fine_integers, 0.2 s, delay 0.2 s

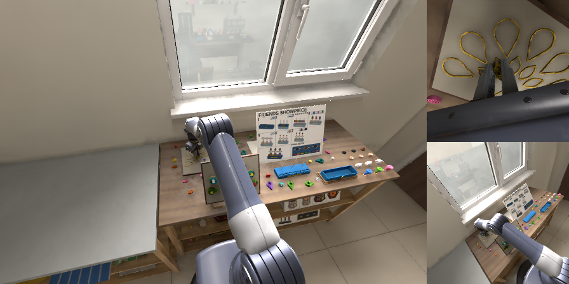R 668 124 41, 0 0 -100, 72 -70 0, 13. Base. Camera 22 140 785, 69 -12 -71, -17 -98 0
66768,12442,4120,28905,12200,0,1300,0,0,0

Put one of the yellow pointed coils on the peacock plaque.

66790,12475,3214,28901,12195,8,914,3,-5,0
